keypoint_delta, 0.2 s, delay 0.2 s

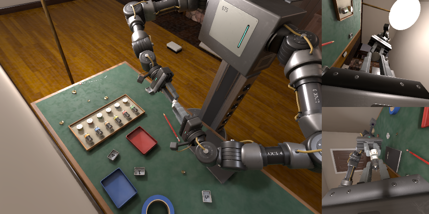R 108 530 501, 55 22 -81, -34 94 3, 21. L 118 533 446, -44 0 90, 0 -100 0, 24. Camera 1521, 8 76 64, 99 -10 0

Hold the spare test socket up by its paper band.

R501500510498508501504492501 L500500500500509501500491501
